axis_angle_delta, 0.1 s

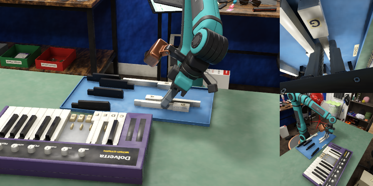R 508 30 31, 7 -53 -85, 99 13 0, 12. Camera 1556 345 660, -82 -31 -48, -35 94 -1

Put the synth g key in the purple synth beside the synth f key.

position: 0.0 -0.1 0.3; rotation: -0.05 0.89 -0.46 0.1; gripper: 0.0
